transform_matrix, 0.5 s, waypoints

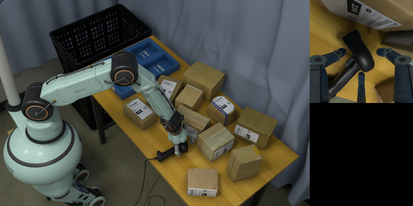R 491 -304 43, 27 -5 -96, 11 -99 8, 80, tips 0 -48 147, 41 24 147, -41 24 146. Base. Camera -182 -999 1467, 39 53 -76, 80 -60 -1
matrix: 0.957 0.105 0.270 0.491 0.122 -0.991 -0.048 -0.304 0.263 0.079 -0.962 0.043; gripper: 0.080; thumb: 0.000 -0.048 0.147; index: 0.041 0.024 0.147; middle: -0.041 0.024 0.146
base: 0.000 0.000 0.000

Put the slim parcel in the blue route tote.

matrix: 0.835 0.498 0.234 0.484 0.518 -0.855 -0.027 -0.274 0.187 0.144 -0.972 0.099; gripper: 0.138; thumb: 0.000 -0.077 0.147; index: 0.068 0.039 0.147; middle: -0.067 0.038 0.147
base: 0.000 0.001 0.000
